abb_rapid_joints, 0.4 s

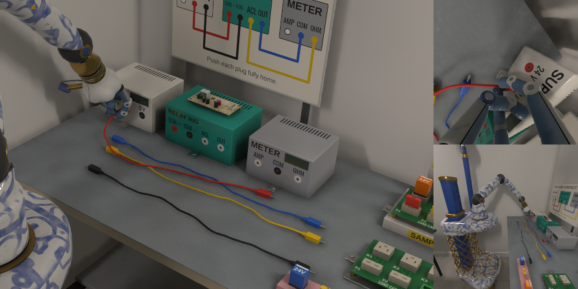R joints -50 51 -34 97 45 12 -8, 632 211 49, 52 -1 -85, 85 -1 52, 20, tips 0 26 106, 8 -11 141, -9 -10 141. Torso joints 529. Base. Camera -469 -754 863, 72 45 -53, 55 -83 6
MoveAbsJ [-50.0,51.2,-33.9,97.4,44.6,12.3,-7.7], vmax, fine, tool0;
g_MoveTo 19.7;
Set_thumb [0.0,26.4,105.9];
Set_index [7.9,-10.7,141.0];
Set_middle [-9.2,-10.4,140.8];
Set_torso [529.3];
Set_base [0.0,0.0,0.0];

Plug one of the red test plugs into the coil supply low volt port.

MoveAbsJ [-50.9,49.2,-32.6,101.5,44.8,9.0,-8.1], vmax, fine, tool0;
g_MoveTo 12.1;
Set_thumb [0.0,26.4,105.5];
Set_index [-7.5,-5.2,135.4];
Set_middle [6.4,-4.3,135.2];
Set_base [0.2,0.0,0.0];
